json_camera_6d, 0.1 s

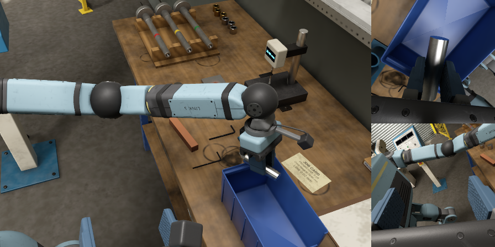R -72 135 436, -35 -55 75, 90 1 43, 94. L 181 96 818, 15 83 54, -68 48 -55, 25. Camera 816, -1 -71 -70
{"right": {"position": [-0.072, 0.135, 0.436], "rotation": [0.240, -0.833, -0.499, 0.905, 0.006, 0.426], "gripper": 0.094}, "left": {"position": [0.181, 0.096, 0.818], "rotation": [0.720, 0.282, -0.634, -0.678, 0.484, -0.554], "gripper": 0.025}}

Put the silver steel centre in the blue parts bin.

{"right": {"position": [-0.073, 0.135, 0.436], "rotation": [0.240, -0.833, -0.499, 0.905, 0.005, 0.426], "gripper": 0.094}, "left": {"position": [0.189, 0.110, 0.804], "rotation": [0.611, 0.362, -0.704, -0.779, 0.431, -0.455], "gripper": 0.000}}
